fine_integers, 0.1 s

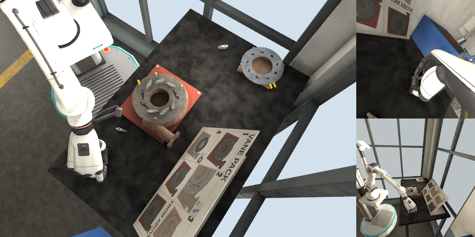R 697 -101 -3, 7 -4 -100, 86 -51 8, 0, tips 25 51 153, 26 79 156, 9 62 96, -14 58 85, -30 57 77. Base. Camera 940 62 881, -27 17 -95, 54 84 0
69686,-10146,-305,26671,15257,566,0,2470,5092,15327,2649,7932,15588,892,6218,9576,-1367,5759,8516,-2962,5694,7679,0,0,0

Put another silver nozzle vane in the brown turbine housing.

69689,-10094,-105,26668,15254,543,6,2542,5526,15218,2717,7468,15372,892,6219,9176,-1467,5859,8116,-2947,5761,7452,-1,4,0
